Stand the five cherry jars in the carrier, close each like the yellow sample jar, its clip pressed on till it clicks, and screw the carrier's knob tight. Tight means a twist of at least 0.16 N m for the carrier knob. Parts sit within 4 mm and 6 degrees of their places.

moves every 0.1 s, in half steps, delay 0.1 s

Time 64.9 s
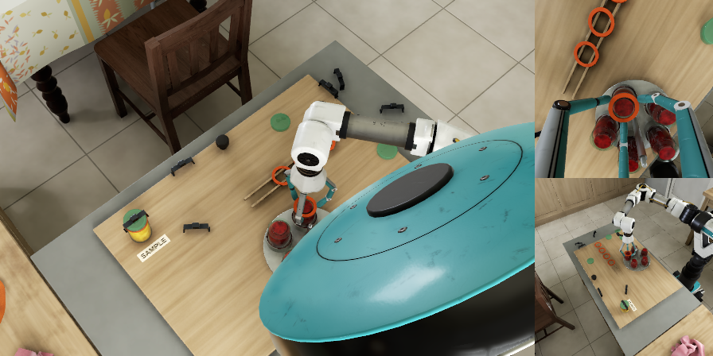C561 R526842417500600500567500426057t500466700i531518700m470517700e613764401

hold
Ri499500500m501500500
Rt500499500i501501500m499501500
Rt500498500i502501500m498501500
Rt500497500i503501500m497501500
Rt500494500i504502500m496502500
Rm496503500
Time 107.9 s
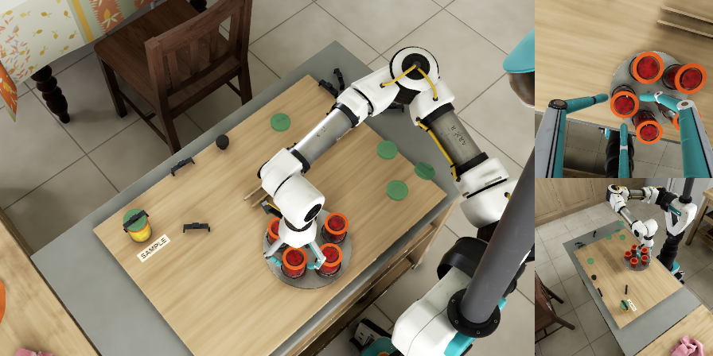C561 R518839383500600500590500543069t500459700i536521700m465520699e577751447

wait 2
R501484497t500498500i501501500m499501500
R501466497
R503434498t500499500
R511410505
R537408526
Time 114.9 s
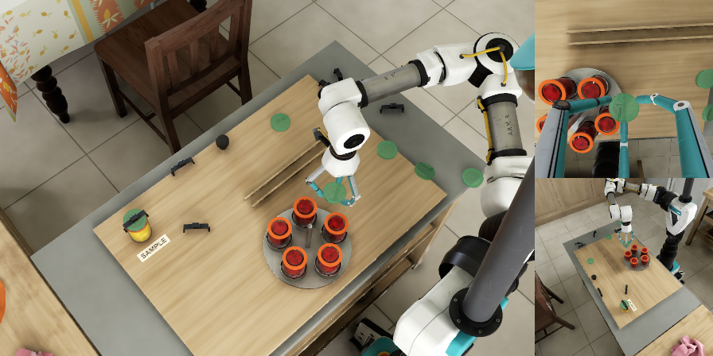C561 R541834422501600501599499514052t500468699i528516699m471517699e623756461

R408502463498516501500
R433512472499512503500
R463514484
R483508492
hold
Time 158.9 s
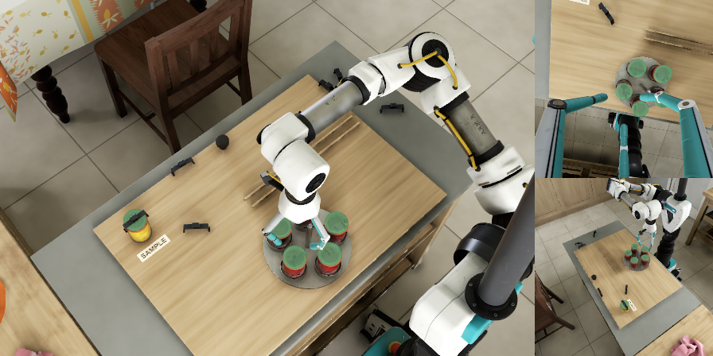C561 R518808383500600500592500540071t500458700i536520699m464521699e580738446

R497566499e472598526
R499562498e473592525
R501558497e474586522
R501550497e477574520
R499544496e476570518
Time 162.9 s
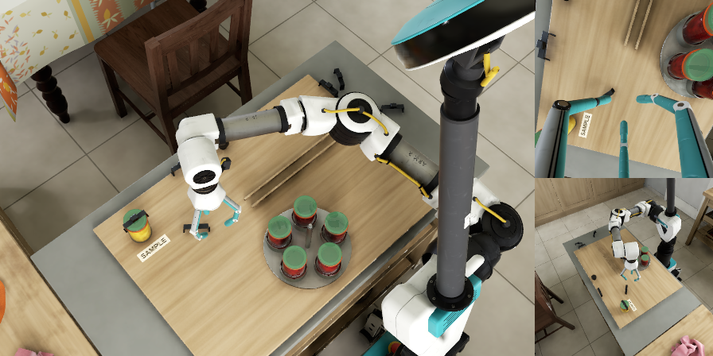C561 R467839404501600500546499411055t500466700i529517700m470517699e550777438

R446526520501550502500
R450528519501548502500
R456530517501544502500
R469526511501534502500
R480520506500524500500
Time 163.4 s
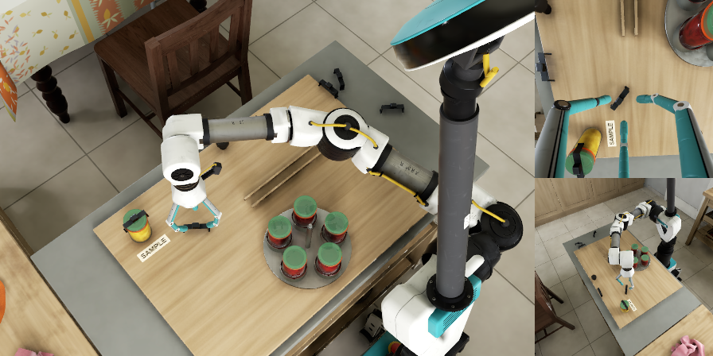C561 R457844409500600499513499401055t500466700i529517700m470517699e544781430

R491510501502514499500
hold
R499500498
hold
hold
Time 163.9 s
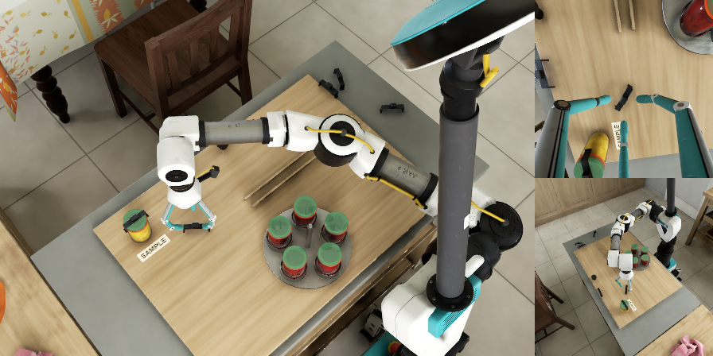C561 R455847410501600500504500400055t500466700i529517700m470517699e542783427

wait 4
R503498498
hold
hold
hold
R505514497t500503500i498498500m502499500
R508528497t500505500i496497500m504498500
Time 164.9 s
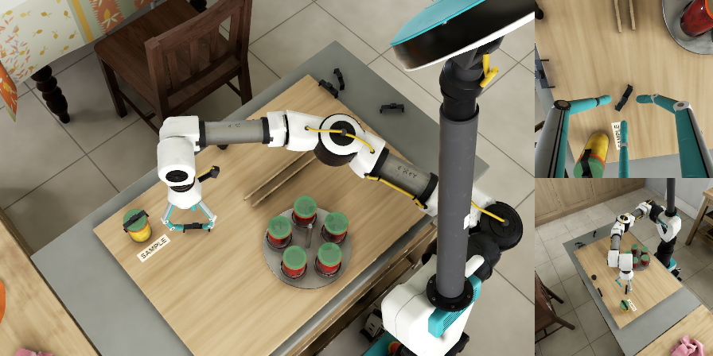C561 R455847410501600500504500400055t500466700i529517700m470517699e542783428

R508542497499502503500t500505500i496497500m504497500
R506544498t500505500i495498500m504497500
R503532498t500505500i495498500m504498500
R502516499500500500500t500501500i499500500m501500500
R501504497t500505498i494496498m507496498
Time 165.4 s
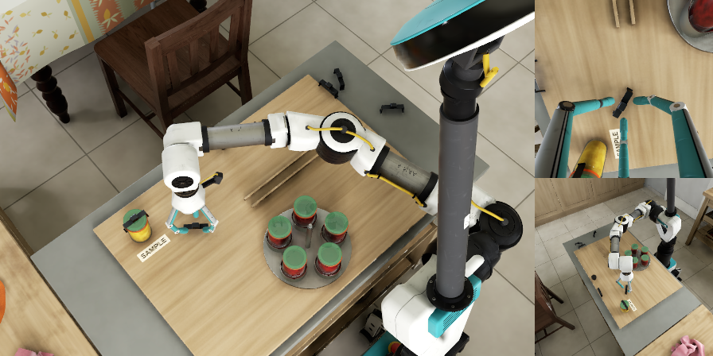C561 R456854409500600500504500400040t500474700i523513700m476514699e543786431

Rt500501500i499499500m502499500
Rt500503499i496498499m504498499
Rt500508499i491495498m508495498
Rt500499501i502501501m499501501
Rm496502502
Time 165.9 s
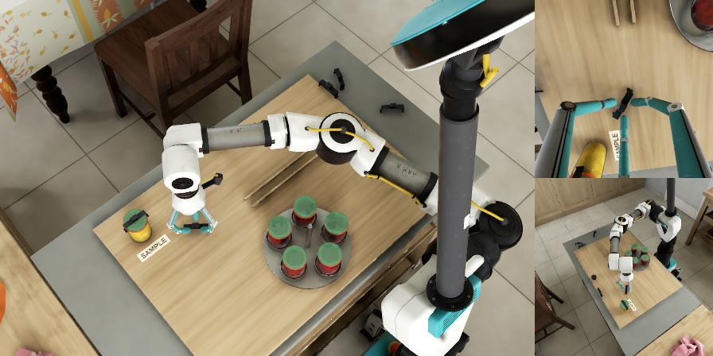C561 R456855409500600500504500400026t500480698i516509698m483510698e543786431

hold
Ri502501500
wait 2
Rt500506500i496498500m505497500
hold
Rt500506500i496498500m505497500
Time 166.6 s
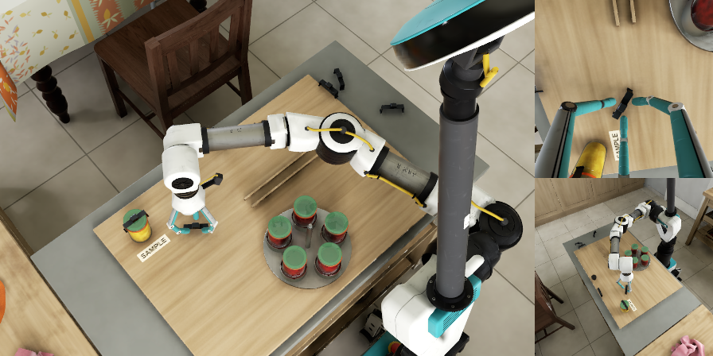C561 R456855409500600500504500400033t500477700i520512699m480511700e543786431

Rt500506500i496497500m505497500
Rt500506500i496497500m505497500
Rt500506500i496498500m505497500
Rt500500499i496498500m500500499
Rt500503499i499500500m502498499
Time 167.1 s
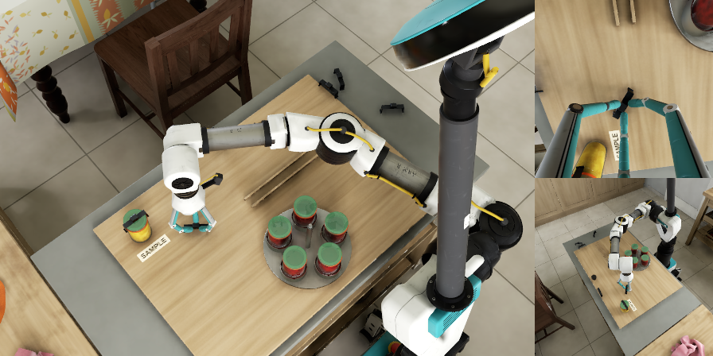C561 R456855409500600500504500400017t500486700i514508700m487508700e543786431

Rt500507498i495497498m508495497
hold
R502492496
R501480494i495496498m507494497
R510464479500496500500
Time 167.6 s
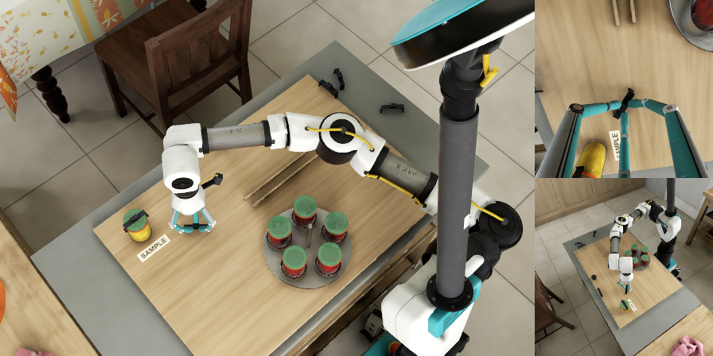C561 R456855409500600500504500400016t500487700i513508700m487509700e543786431

R524450457500488500500
R545440438500482500500
R570434432500478500500
R590434433500476500500
R602436437500474500500
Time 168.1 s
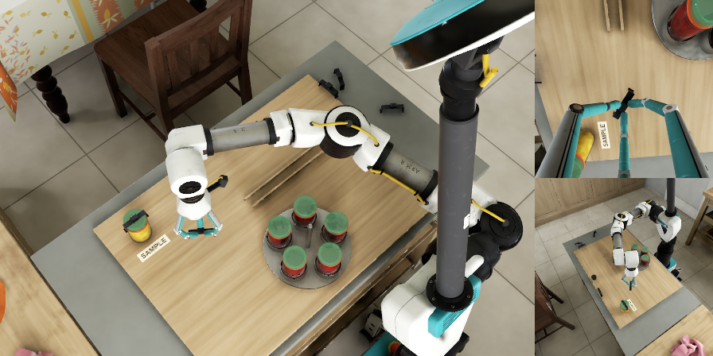C561 R462845401500600500512500401016t500487700i513507699m487508700e545780433

R609442444499474498500i493497498m508494498
R614444448499474498500t500507498i493496497m509494497
R619448454499474498500i492496497m509493497
R621452458501474497500
R623456461501474497500
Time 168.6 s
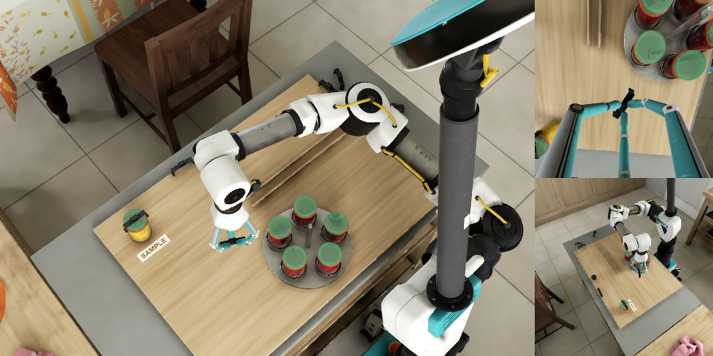C561 R484833390499600500530500405015t500487700i512508699m487508700e556772442

R626460461501474497500
R628464468499474498500
R630468471499472498500e553484539
R631476477501472497500e553488539
R633486483499474496500e555496543
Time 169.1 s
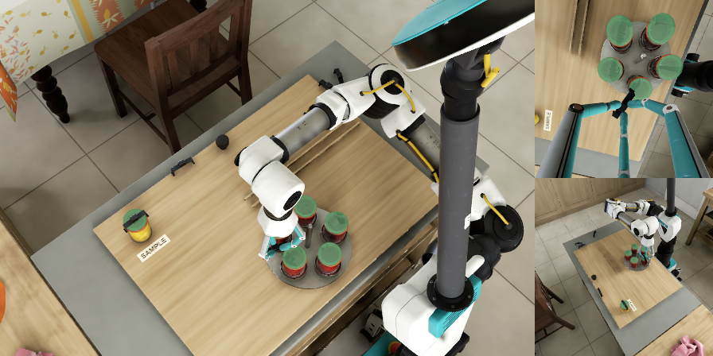C561 R510825382499600500548501412015t500487700i512508699m487508700e566767450

R628500494499476496500i494495498
R618514508501476497500
R597524515501480497500
R566526516501484497500
R538522513i494496498m509495497
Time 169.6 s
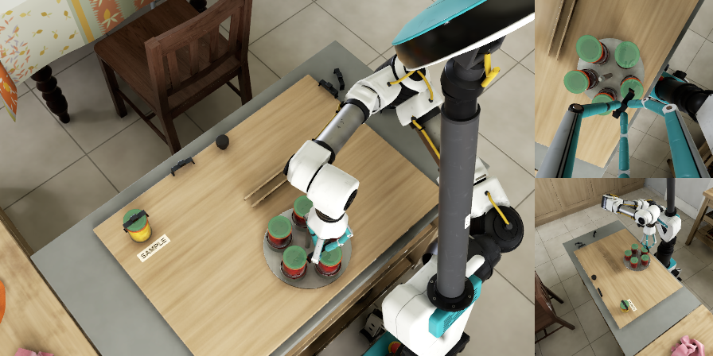C561 R535826382499600500563501422015t500487700i512507699m487508700e577767459

R516512506499494498500t500505498i496497498m507496497
hold
Rm507494497
hold
hold
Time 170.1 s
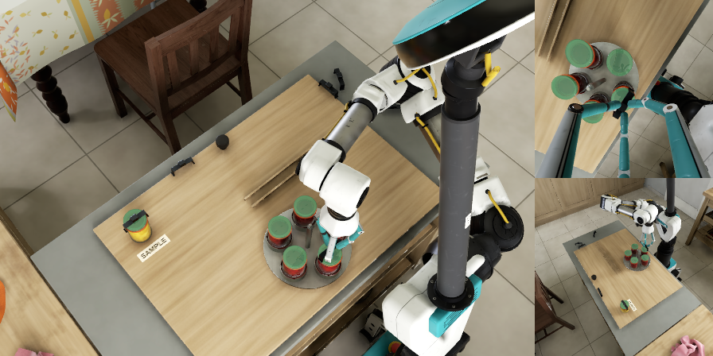C561 R540829384500600499566500425016t500487700i513507699m487508700e580770462

hold
hold
R499506496502498499500
R499516496502494499500
R499526496502492499500
R499530498502492499500
